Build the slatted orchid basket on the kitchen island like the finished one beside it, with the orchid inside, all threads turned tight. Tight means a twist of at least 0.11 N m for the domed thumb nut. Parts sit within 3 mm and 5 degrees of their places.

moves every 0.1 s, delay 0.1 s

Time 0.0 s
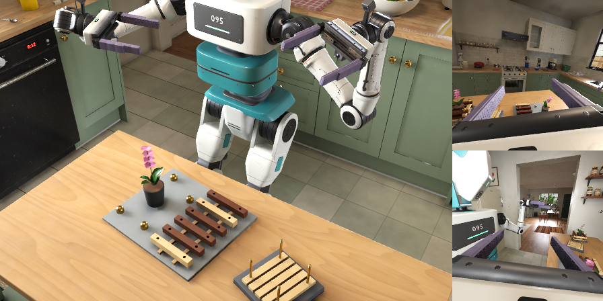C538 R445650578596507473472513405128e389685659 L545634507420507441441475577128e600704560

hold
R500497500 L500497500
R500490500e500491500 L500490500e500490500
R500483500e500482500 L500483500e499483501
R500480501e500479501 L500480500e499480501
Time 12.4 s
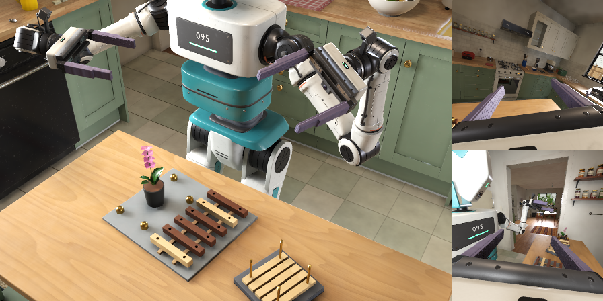C538 R436641526596507473473513405128e380676608 L523628455413512452452454575128e586693503

L470507501515506503500e487495487
L467507502516506502500e486493486
L464507504517507501500e487492486
L462508505518506500500e484491485
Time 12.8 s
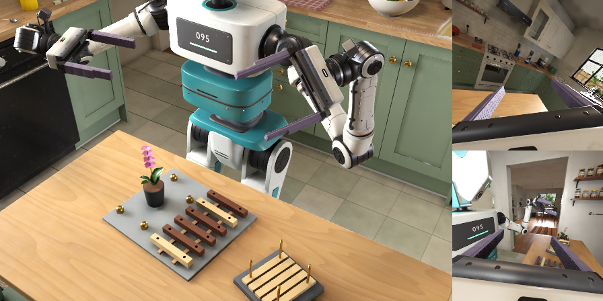C538 R436641526596507473473513405128e380676608 L511631455409519462459438567128e582691499

L461509507518505499500e483491485
L461509508519505498500e484489485
L461510510519505496500e484486485
L461512512519503495500e484485486
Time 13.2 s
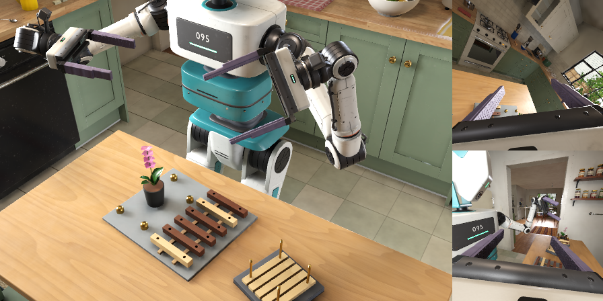C538 R436641526596507473473513405128e380676608 L492636459408532479462420547128e573685490

L462513513519501493500e484484487
L464514513519500492500e484482487
L466515512518499491500e485481488
L469517512517497489500e487481489
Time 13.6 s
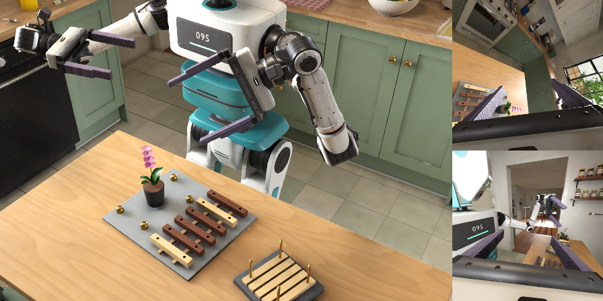C538 R436641526596507473473513405128e380676608 L476642464412547490452415523128e566677484

L472518511515495488500e486477489
L476520510514493488500e487478491
L480520507513491487500e488476492
L484520505512490487500e489475493
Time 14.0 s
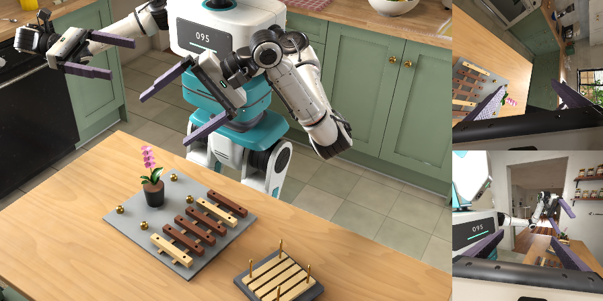C538 R436641526596507473473513405128e380676608 L465650468424565494435424499128e560667480

L488521502510488487500e493477495
L491521499509486487500e493477496
L495519497507485488500e495477497
L498518494506485489500e496478498
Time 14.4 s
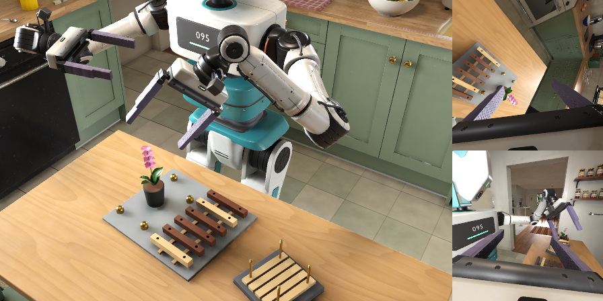C538 R436641526596507473473513405128e380676608 L461659468439579490425439475128e557656478

L501516492505485489500e495478498
Re500502500 L504515490504484490500e496479499
L507513489502484491500e496481500
L508511488501484492500e498480501
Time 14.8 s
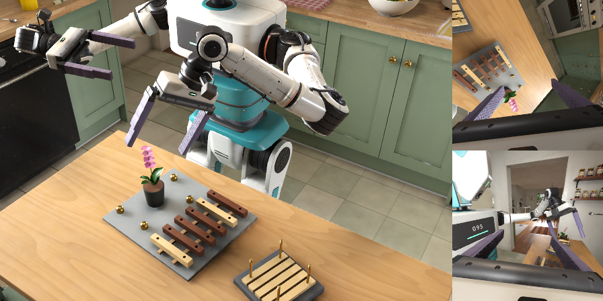C538 R436641526596507473473513405128e380676608 L462666464456588483425453453128e555647478

L509509488500485493500e498483501
L510507487500486494500e500484502
L509506488500488495500e500485502
L509505489500489496500e501488502
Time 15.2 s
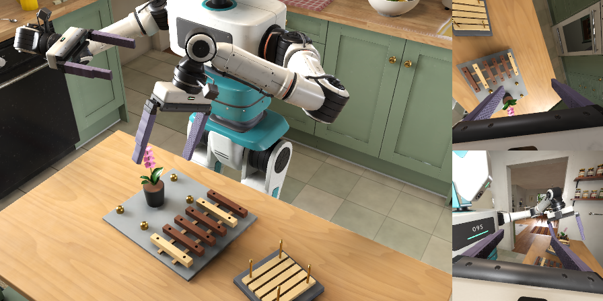C538 R436641526596507473473513405128e380676608 L466669458469592475432460438128e555640479

L508503491499490496500e499491501
L508502492499492497500e499493501
L506502494499494498500e500494501
L504501496499496499500e501496501
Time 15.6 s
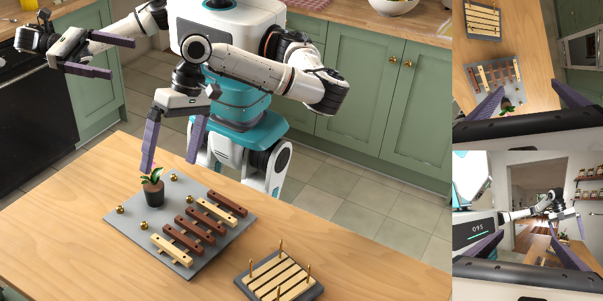C538 R436641526596507473473513405128e380676608 L469670455476593471439462431128e555637479

hold
hold
L500500500
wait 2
L500505502501500497460
L500513503502499494460
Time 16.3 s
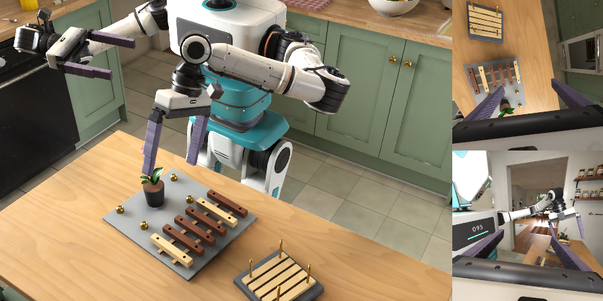C538 R436641526596507473473513405128e380676608 L470671455477593470440462429128e554636479

L499528505503499490460
L498541506503498486460
L498551507504498483460
L498556507505498481460
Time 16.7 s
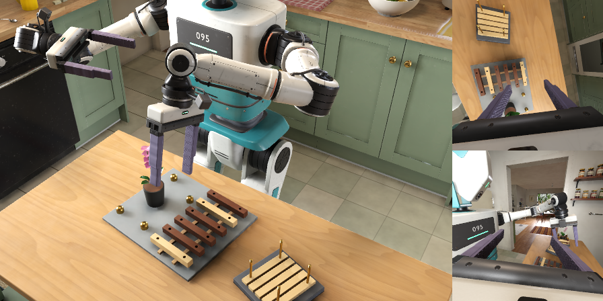C538 R436641526596507473473513405128e380676608 L469684457494596474436477427070e544640478

L499556507504498482475
L500552505503498484500
L502543501502498490500
L504535499501499495500
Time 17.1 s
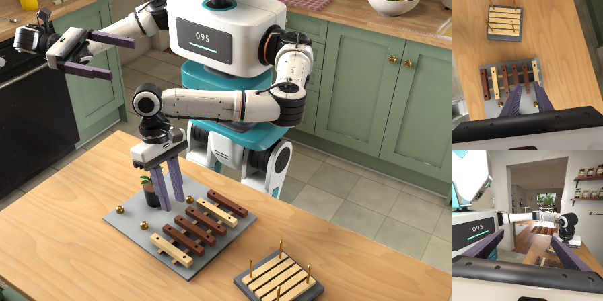C538 R436641526596507473473513405128e380676608 L469705459518596480435496424034e532646479

L504525497
L504516497500500500500
L502507498
hold
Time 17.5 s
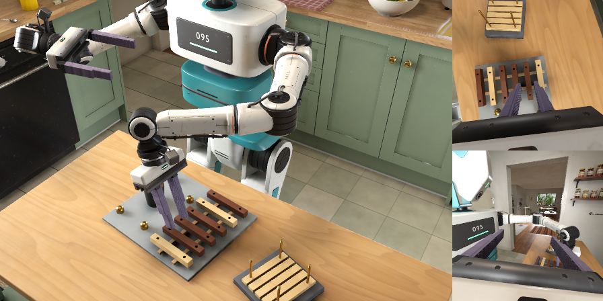C538 R436641526596507473473513405128e380676608 L471718458523596482436501423034e530651479

hold
hold
L500500500
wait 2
L501505499
L502510498
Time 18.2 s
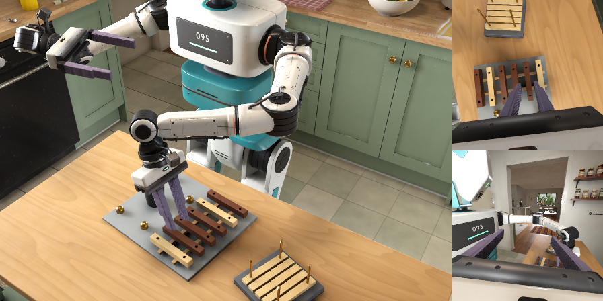C538 R436641526596507473473513405128e380676608 L471718458522596481436500423034e530652479

L503516497
L504520496
L504521496
L504518496
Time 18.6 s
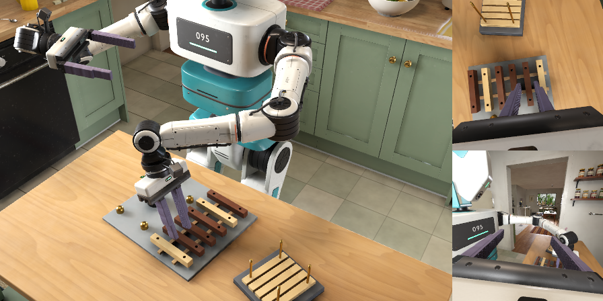C538 R436641526596507473473513405128e380676608 L473726457523596482436500423034e531655479

L503514497
L503510498
L501505499
hold
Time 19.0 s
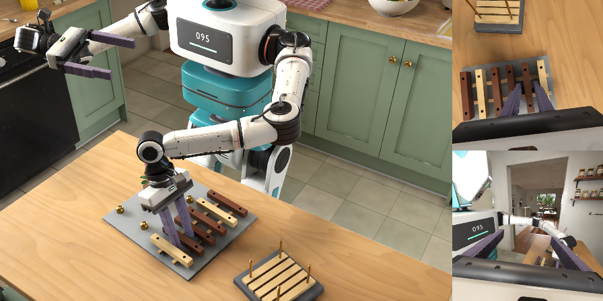C538 R436641526596507473473513405128e380676608 L474731456523596481436500423034e532657479

L500500500
L500500500500500500466
hold
hold
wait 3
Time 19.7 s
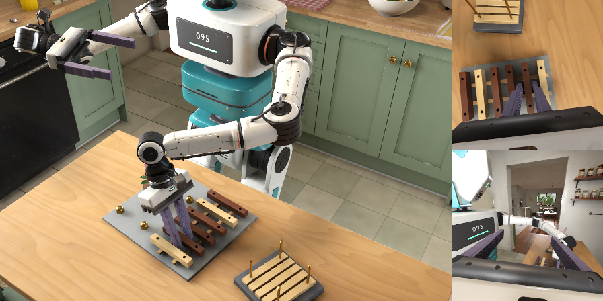C538 R436641526596507473473513405128e380676608 L474731455522596481436500423017e532657479

hold
hold
L500492500
L501482500
L505470498500501502500e511482497
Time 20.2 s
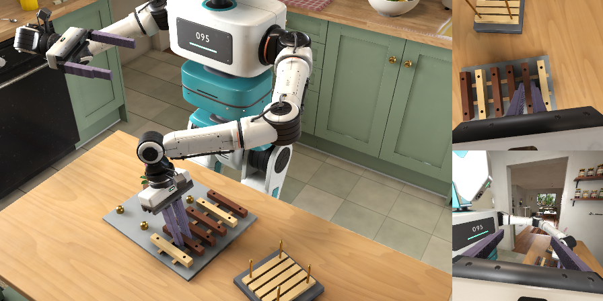C538 R436641526596507473473513405128e380676608 L474729456523596481436500423016e533656479

L512462495499502505500
L527465488498504510500
L541472482497505513500
L550479480497506511500
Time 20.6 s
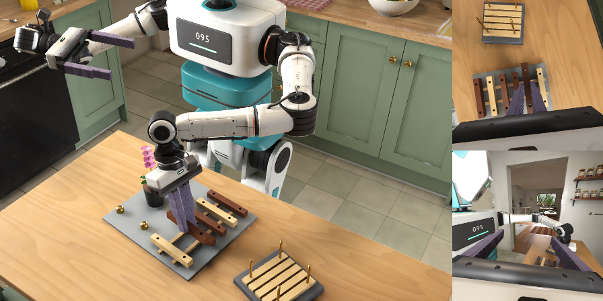C538 R436641526596507473473513405128e380676607 L479716453514597479433493426016e545650477

L553483480497506506500
L554486480498505501500
L556487479499504498500
L558488480500504494500
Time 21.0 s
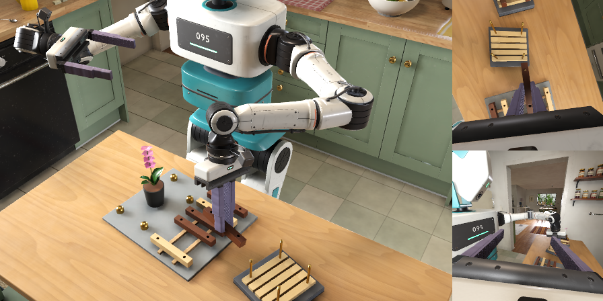C538 R436641526596507473473513405128e380676608 L505707443501596474428482433016e578649484

L558489480501504492500
L556493481502503490500
L552498483502503490500e515498509
L540508487502502491500e511498507
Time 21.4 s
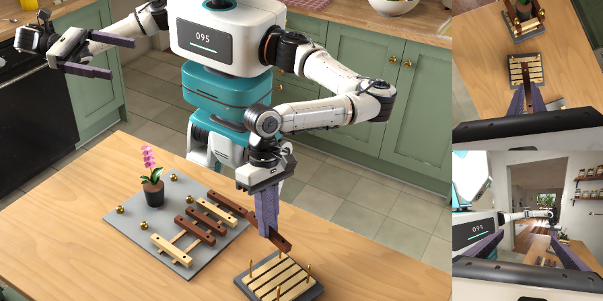C538 R436641526596507473473513405128e380676608 L527703436509596475423491437016e586648488

L527516492502501493500
L514519496
L504516498
L500509500
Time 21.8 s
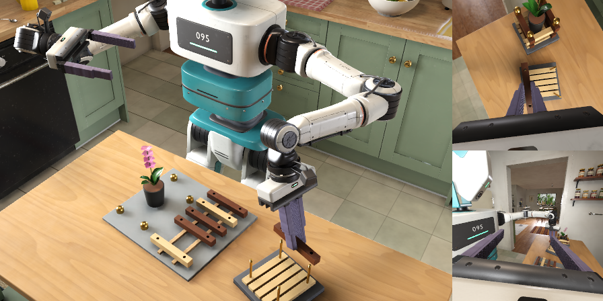C538 R436641526596507473473513405128e380676608 L540710432518596478421500438016e589649490

hold
hold
hold
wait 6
L500502500
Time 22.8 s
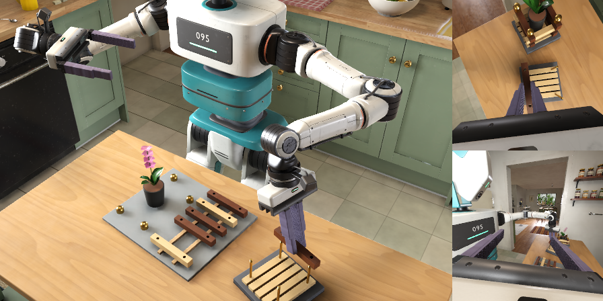C538 R436641526596507473473513405128e380676608 L540711432518596477421500438016e590649490

L500503500
L500503500
L500503500
L500504500
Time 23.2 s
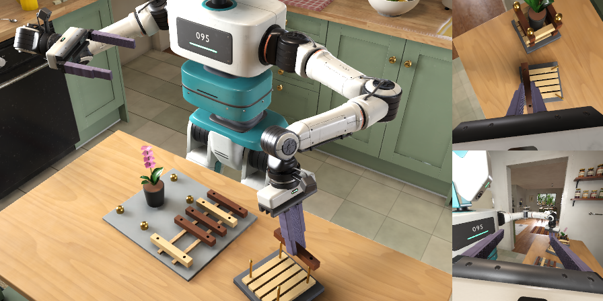C538 R436641526596507473473513405128e380676608 L540712432518596477421500438016e590650490

L500505500
L500505500
L500506500
L500506500
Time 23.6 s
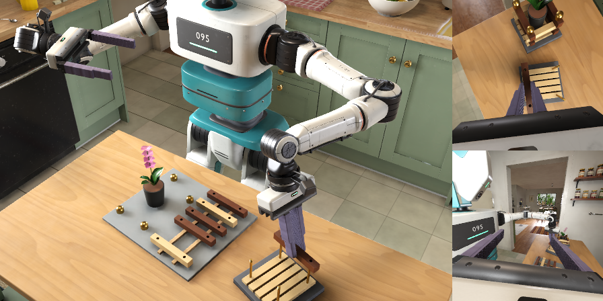C538 R436641526596507473473513405128e380676608 L540715432518596477421500438016e590650490

L500506500
L500505500
L500505500
L500505500
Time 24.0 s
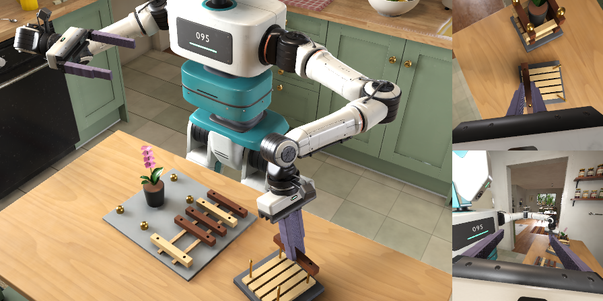C538 R436641526596507473473513405128e380676608 L540717432518596478421500438016e590651490

L500506500
L500506500
L500506500
L500505500
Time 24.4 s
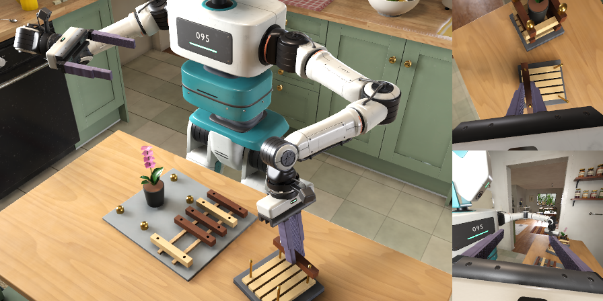C538 R436641526596507473473513405128e380676608 L540719432518596477421500438016e590651490

L500505500
L500505500
L499506500
L500506500
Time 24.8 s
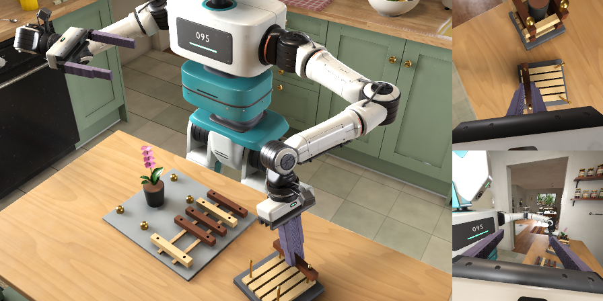C538 R436641526596507473473513405128e380676608 L540722432518596477421500438016e589652490

L500506500
L500505500
L500505500
L500506500
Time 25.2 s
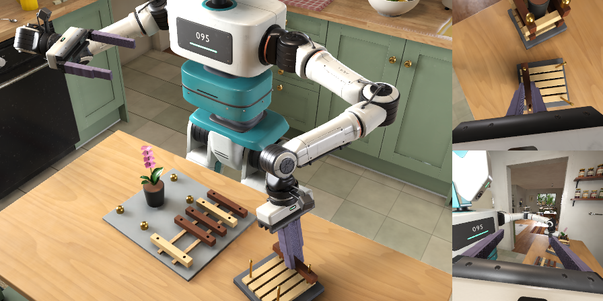C538 R436641526596507473473513405128e380676608 L540724432518596477421500438016e589652490

L500506500
L500506500
L500505500
L500505500
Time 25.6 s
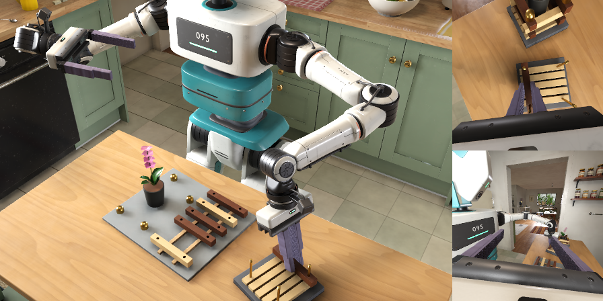C538 R436641526596507473473513405128e380676608 L540727432518596477421500438016e589653490

L500506500
L500505500
hold
hold
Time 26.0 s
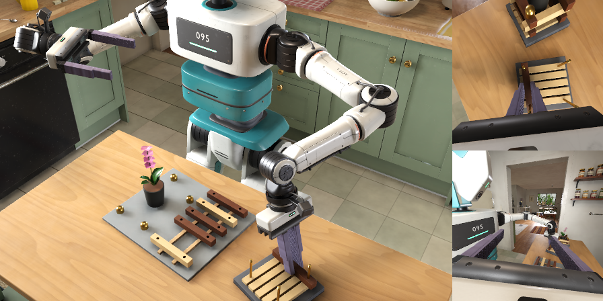C538 R436641526596507473473513405128e380676608 L540729432518596477421500438016e589653490

L500501500500500500515
hold
hold
hold
hold
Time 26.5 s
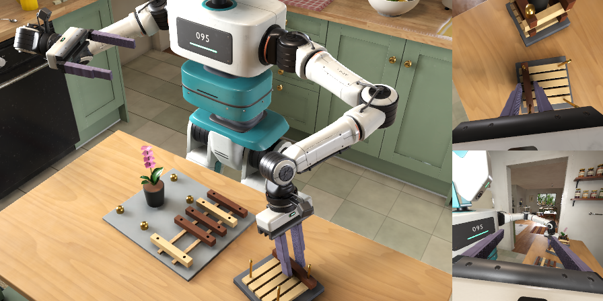C538 R436641526596507473473513405128e380676608 L540729432518596477421500438031e589653490

hold
L499495501
L498488503
L495476506500501500500
L493463509
L489457514502507500503
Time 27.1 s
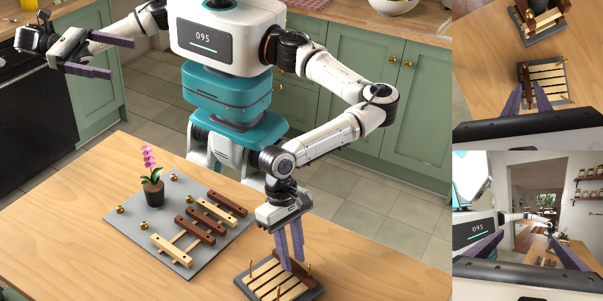C538 R436641526596507473473513405128e380676608 L539721434518596477421500439031e590651490

L486458520505519499500
L484469523508529498500
L485484522509535498500
L485494521508537499500e503495503
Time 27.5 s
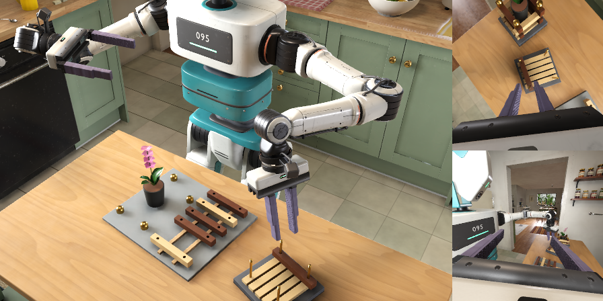C538 R436641526596507473473513405128e380676608 L532706442512597480406505467034e590649491

L486498521507538500500
L486499521506538500500
L486500522506538499500
L486501521506538500500
